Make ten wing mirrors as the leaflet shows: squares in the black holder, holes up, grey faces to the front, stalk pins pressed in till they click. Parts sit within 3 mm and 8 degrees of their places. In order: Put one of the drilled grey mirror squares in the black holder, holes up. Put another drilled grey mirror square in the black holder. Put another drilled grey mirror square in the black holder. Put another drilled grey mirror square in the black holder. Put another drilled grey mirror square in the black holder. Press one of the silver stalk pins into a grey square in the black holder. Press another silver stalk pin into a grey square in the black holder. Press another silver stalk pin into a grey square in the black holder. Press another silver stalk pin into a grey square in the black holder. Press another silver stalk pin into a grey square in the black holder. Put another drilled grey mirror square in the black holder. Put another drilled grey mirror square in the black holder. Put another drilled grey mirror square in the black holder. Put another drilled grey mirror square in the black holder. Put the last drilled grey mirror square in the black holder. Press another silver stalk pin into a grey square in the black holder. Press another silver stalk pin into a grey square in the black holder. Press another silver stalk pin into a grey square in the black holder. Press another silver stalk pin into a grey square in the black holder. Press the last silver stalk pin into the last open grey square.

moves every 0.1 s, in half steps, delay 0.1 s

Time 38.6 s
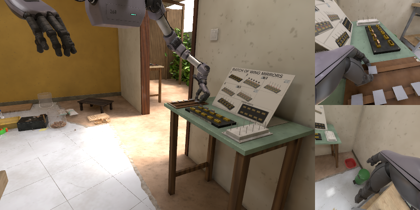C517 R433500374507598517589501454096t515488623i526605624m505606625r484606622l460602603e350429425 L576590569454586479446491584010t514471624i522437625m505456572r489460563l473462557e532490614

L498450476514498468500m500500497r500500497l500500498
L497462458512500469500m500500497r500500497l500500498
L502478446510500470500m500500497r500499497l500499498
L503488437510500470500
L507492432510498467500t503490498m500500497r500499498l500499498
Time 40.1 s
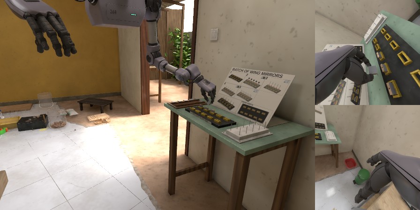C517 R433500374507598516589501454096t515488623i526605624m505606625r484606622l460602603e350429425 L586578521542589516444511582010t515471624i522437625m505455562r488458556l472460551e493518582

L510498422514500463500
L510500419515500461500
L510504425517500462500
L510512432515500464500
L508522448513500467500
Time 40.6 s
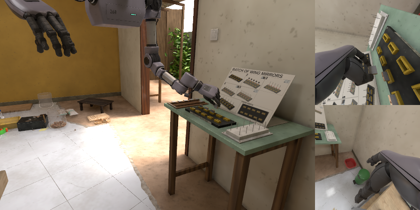C517 R433500374507598516589501454096t515488623i526605624m505606625r484606622l460602603e350429425 L589577501567568529447517583010t515471624i522437625m505455562r488458556l472460551e495520562

L504532472510500470500
L502530491506502479500
L501518498503502490500
hold
hold
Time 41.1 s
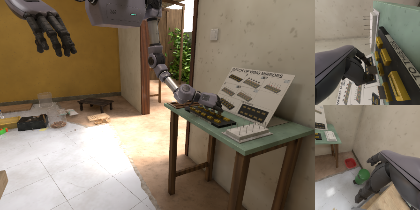C517 R433500374507598517589501454096t515488623i526605624m505606625r484606622l460602603e350429425 L591583496578552533451521584010t515471624i522437625m505455562r488458556l472460551e501520557

hold
L500506503
L500514503
L500520500
L500520500
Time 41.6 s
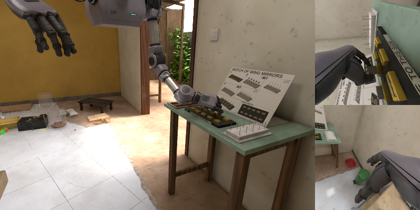C517 R433500374507598517589501454096t515488623i526605624m505606625r484606622l460602603e350429425 L591584496578553533451521585010t515471624i522437625m505455562r488458556l472460551e502520556

L500514500
hold
hold
hold
Lt501495499i500505499
Lt500499500i500501500
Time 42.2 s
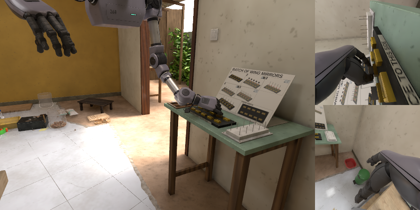C517 R433500374507598517589501454096t515488623i526605624m505606625r484606622l460602603e350429425 L591587496578553533451521584010t515471624i522437625m505455562r488458556l472460551e503519555

Lt500501500i500499500
hold
Lt500501500i500499500
Lt500501500i500499500
Lt500503500i500497500
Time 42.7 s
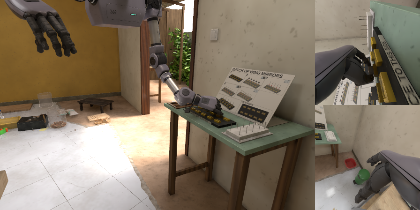C517 R433500374507598517589501454096t515488623i526605624m505606625r484606622l460602603e350429425 L591587496578553533451521584013t515473624i522435625m505455562r488458556l472460551e503519555

Lt500502500i500498500
Lt500502500m500501504r500501504l500501503
Li500499500m500501506r500501505l501502505
L500490500498500506500m500499507r500500506l501502505
L502470501495500514500i500499500m500500506r500501506l500501505
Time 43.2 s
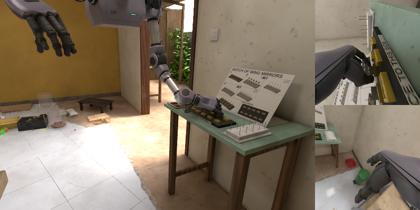C517 R433500374507598517589501454096t515488623i526605624m505606625r484606622l460602603e350429425 L591587496578553533451520584016t515476624i522432625m505456567r488459560l473462555e502519556

L501454508491500521500t500503500i500496500m500500505
L501448518489500527500m500501504r500501503
L497454533488502531500l500500501
L493472555487502533500r500500501
L488490577486500535500
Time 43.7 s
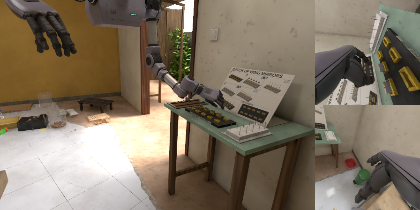C517 R433500374507598517589501454096t515488623i526605624m505606625r484606622l460602603e350429425 L590577500566570527447517583021t515478624i523428625m505457574r489460565l473462559e495520563

L487500586485500536500
L487502586486500535500
L488502587486500537500
L488504587486500537500
L488502584486502537500
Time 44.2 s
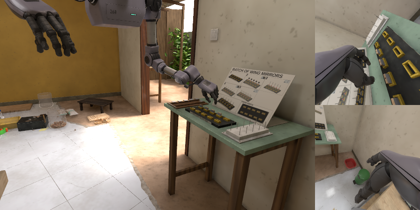C517 R433500374507598517589501454096t515488623i526605624m505606625r484606622l460602603e350429425 L585577522538591514444511582021t515479624i523428625m505457574r489460566l473463559e496516589

L490504585486502537500
L491504587486500537500
L494504586485500539500
L500504586485500539500
L508504582485500536500
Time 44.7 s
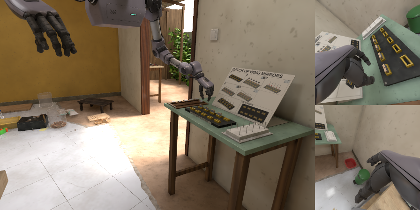C517 R433500374507598517589501454096t515488623i526605624m505606625r484606622l460602603e350429425 L581578542510599502442504582021t515479624i523428625m505457574r489460566l473463559e508503613

L514504574487500533500
L518504572488500531500
L523504566490500530500
L525504562488500529500
L526504558488500529500
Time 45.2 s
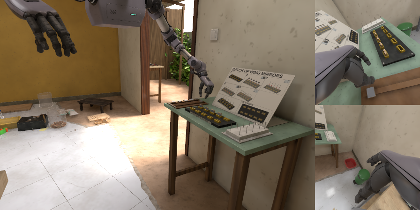C517 R433500374507598517589501454096t515488623i526605624m505606625r484606622l460602603e350429425 L584579562479597490443496582021t515479624i523428625m505457574r489460566l473463559e532479624

L529510560488500531500
L530516559487500533500
L521526539487500530500
L510532520489502524500
L499524502495502514500
